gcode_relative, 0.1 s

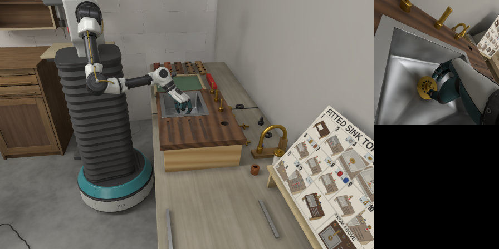R 393 -476 100, 1 -4 -100, 75 -66 4, 29, tips 16 23 124, 24 68 125, 7 68 125, -10 43 57, -22 41 52. Base. Camera 23 -1622 786, 27 80 -54, 95 -32 1

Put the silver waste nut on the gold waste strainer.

G91 G1 X2.4 Y1.6 Z24.6 A0.0 B-0.1 C0.5 S41.0
M100 (middle) 0.0 -1.6 0.8
M100 (ring) 0.0 -1.1 3.8
M100 (little) 0.9 -1.3 3.9
